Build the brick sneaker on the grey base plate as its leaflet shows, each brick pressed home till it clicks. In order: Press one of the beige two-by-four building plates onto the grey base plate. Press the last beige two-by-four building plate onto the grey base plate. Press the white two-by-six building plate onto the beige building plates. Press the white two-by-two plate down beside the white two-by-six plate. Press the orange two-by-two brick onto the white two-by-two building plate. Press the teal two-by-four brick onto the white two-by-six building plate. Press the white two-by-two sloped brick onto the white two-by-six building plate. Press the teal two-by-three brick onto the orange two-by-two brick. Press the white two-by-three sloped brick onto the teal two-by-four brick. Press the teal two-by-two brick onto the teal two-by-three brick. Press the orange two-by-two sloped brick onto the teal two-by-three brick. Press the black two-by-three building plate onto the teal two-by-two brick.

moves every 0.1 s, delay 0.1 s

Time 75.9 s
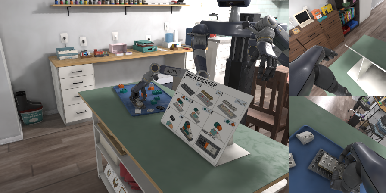C521 R489638581501600493405499470016t517525607i517567608m506545563r490543555l478542551e587605595 L613564482463593493492505600096t515512623i521394624m504394625r487393622l472396602e693563502

R501492502505500501500t499496499i499504500
Rt499498500i499504500m500499505r500498504l501498504
R500499501m500498507l500499503
Rm500499508r500498507l501498506
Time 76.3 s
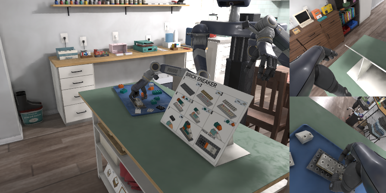C521 R489635582500600500405500470021t517521606i517571608m506544564r490543556l478541551e588604594 L613564482463593493492505600096t515512623i521394624m504394625r487393622l472396602e693563502

Rt501504500i501495500m500500507r500498508l501499506
R500500501t501512500i501488500r500499506l501499505
R500501501i502488500
R501503501t501508499i501494499
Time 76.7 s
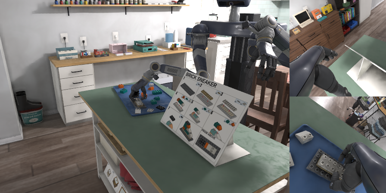C521 R489635581501600500405500470015t517526607i517567608m506543574r490540566l479539559e587604594 L613564482463593493492505600096t515512623i521394624m504394625r487393622l472396602e693563502

R501505502t500504499i500496499
R501510502t500502500i500499500
R503515502t500494499i501496499r500500499
R504520503t500498499i501493499m500500497r500500497l500500498e507506505
